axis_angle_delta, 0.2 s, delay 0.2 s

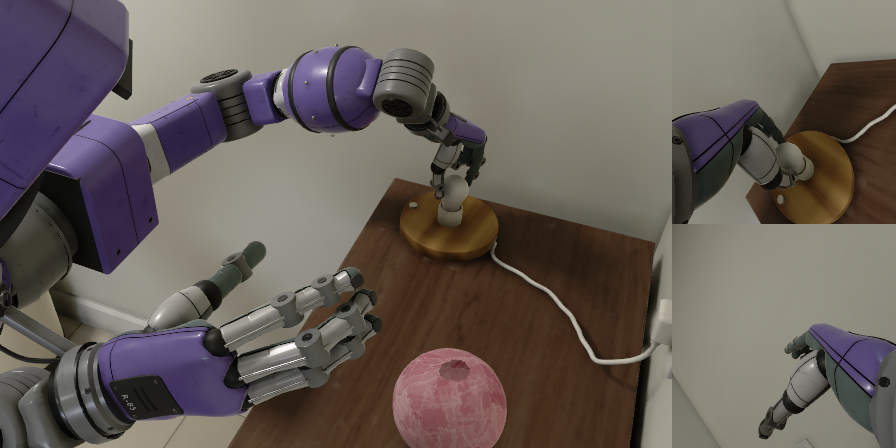R 465 15 401, 39 91 16, 82 -42 39, 96, tips 15 -12 123, 21 106 124, 4 106 125, -13 107 122. L 452 573 90, 0 0 -100, -52 -85 0, 24, tips 13 -19 124, 15 -72 125, 6 -44 69, -10 -42 61. Camera 624 -293 730, -30 71 -64, 92 39 1

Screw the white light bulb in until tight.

right position: 0.0 0.0 0.0
left position: 0.0 0.0 0.0; rotation: -0.46 0.87 -0.19 0.1; gripper: 0.6; thumb: -1.0 -1.4 -0.1; index: 1.0 1.4 -0.2; middle: 0.0 0.0 0.0; ring: 0.0 0.0 -0.1
